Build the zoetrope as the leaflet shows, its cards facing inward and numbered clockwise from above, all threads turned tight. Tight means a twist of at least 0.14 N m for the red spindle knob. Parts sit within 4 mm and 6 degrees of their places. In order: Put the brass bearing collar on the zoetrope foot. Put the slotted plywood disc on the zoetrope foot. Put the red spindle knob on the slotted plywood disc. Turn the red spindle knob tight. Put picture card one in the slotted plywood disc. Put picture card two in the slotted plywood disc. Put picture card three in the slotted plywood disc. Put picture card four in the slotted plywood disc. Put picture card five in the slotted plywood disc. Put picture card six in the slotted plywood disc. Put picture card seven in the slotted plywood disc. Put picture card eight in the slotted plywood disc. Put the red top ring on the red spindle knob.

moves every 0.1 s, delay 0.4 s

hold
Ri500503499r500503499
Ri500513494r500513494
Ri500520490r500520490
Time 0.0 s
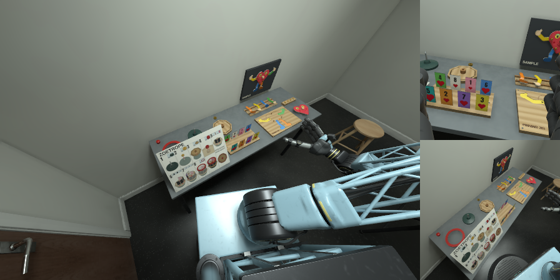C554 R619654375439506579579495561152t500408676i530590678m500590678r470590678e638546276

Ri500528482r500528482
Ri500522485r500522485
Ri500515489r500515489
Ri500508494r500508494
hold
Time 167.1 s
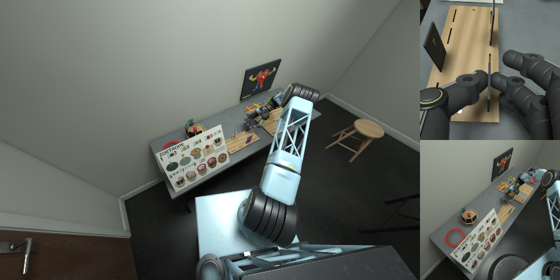C554 R575709436429558459450500586000t500487676i530524678m500508677r470523678e596600376

R498484500
R490484501500501500500
R480485502500503500500
R467485504500506499500
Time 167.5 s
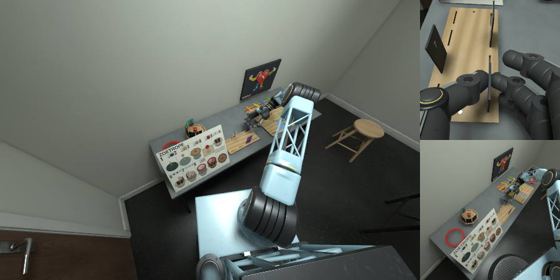C554 R575707436429557459450500586000t500488676i530524678m500509677r470523678e596598376

R457488505500509499500
R450488506501511499500
R448489506501513499500e481467494
R448490506501513498500
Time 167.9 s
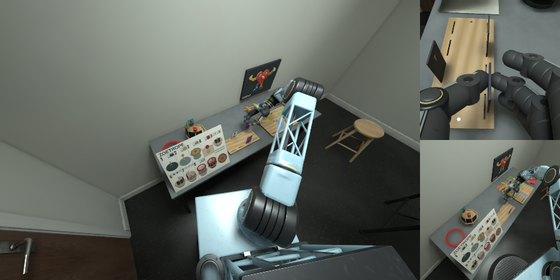C554 R573701436429558460451500587000t500488676i530524678m500509677r470523678e594592375

R447491506500513498500
R447491505500513498500
R447491505501513499500
R446491506501513499500
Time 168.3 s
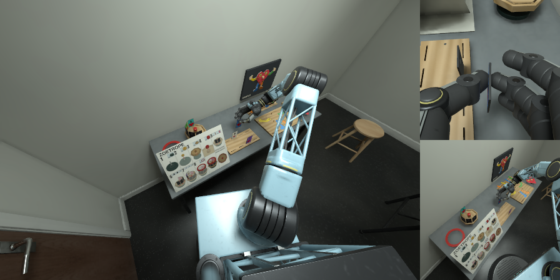C554 R552695439425559471464500593000t500488676i530524678m500509677r470523678e587579373

R447492506500513498500
R446492506500513498500
R446492505501512498500e475480494
R446492505501512499500e475482495
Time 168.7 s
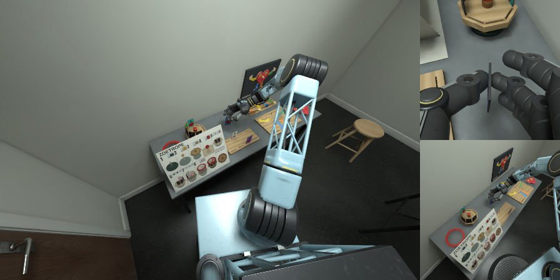C554 R530692442422561485482501598000t500488676i530524678m500509677r470523678e579568370

R446493504500513499500
R446495504500513498500
R447497503500513498500
R450500500500511499500
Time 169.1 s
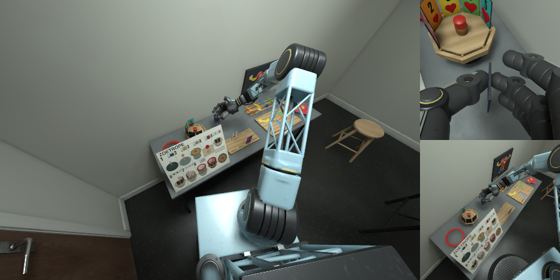C554 R507689444422563499500501600000t500488676i530524678m500509677r470523678e570559368

R458504496500508499500
R473510492
R485512489500502500500
R495510491
